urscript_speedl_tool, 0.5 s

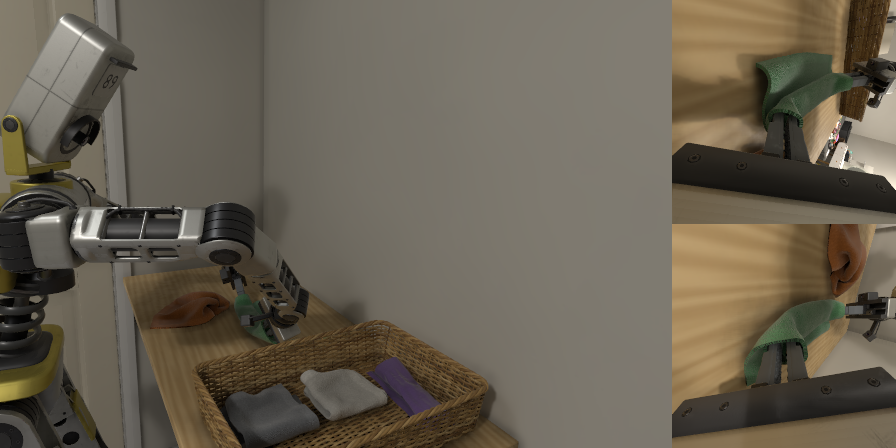R -148 492 1034, -35 62 70, -51 -75 42, 9. L -255 499 1242, 37 59 -72, -2 -77 -64, 4. Base. Camera 532, 1 21 98, 100 -4 0

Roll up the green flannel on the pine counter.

speedl(in_tool([0.004, -0.013, -0.048, 0.09, 0.04, -0.05]), a=5) # right
rq_move(236) # right
speedl(in_tool([0.000, 0.000, -0.001, 0.00, 0.00, 0.00]), a=5) # left
rq_move(250) # left
set_base([0.000, 0.000, 0.000])
